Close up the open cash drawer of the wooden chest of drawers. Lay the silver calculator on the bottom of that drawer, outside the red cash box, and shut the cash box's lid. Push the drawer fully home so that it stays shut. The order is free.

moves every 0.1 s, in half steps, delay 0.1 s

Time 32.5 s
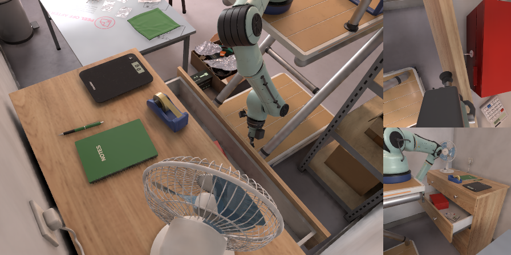C555 R575755407494587451420466450040e543626423

R421494445489508525500e509494495
R419494445491508525500e509496495
R419492445491508525500e511496495
R419492447493508525500e513498494
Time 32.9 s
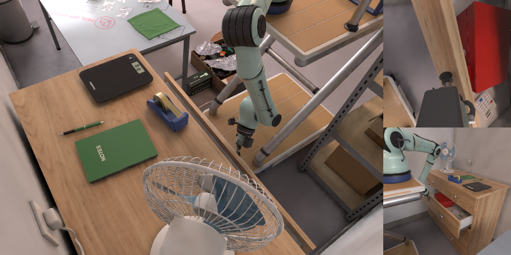C555 R560755397477581446425450456040e546625421

R421494447495508525500e513502494
R419492445497508525500e513504494
R421492447497506525500e514506496
R428492450496506521500
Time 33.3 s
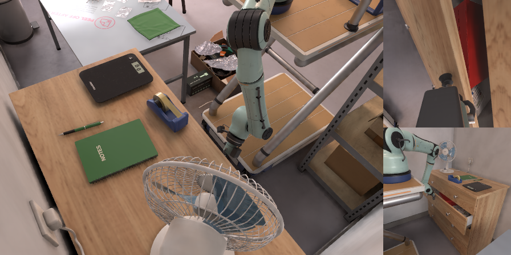C555 R545755387461574446433436461040e549626420

R441494461498506514500
R456492471497502508500
R467492478498500504500
R470492481
